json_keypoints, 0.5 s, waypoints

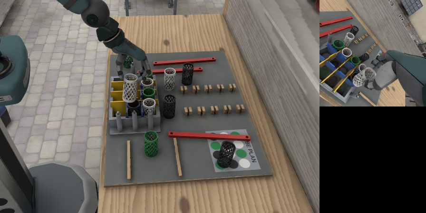R 486 -132 225, -15 -8 -99, 98 -15 -14, 39, tips 16 19 124, 24 72 125, 7 73 125. Base. Camera 372 -868 843, 19 67 -71, 97 -26 2
{"arm": {"points": [504.3, -123.0, 343.2, 457.5, -127.8, 228.9, 515.4, -137.0, 220.9], "thumb": [15.7, 18.5, 124.2], "index": [24.2, 72.2, 125.0], "middle": [6.7, 73.1, 124.8]}, "base": [0.0, 0.0, 0.000]}

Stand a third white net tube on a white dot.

{"arm": {"points": [530.9, -61.4, 318.9, 489.2, -75.4, 205.1, 533.0, -75.1, 197.7], "thumb": [16.9, 26.6, 123.2], "index": [23.7, 68.3, 124.3], "middle": [6.6, 70.1, 124.2]}}
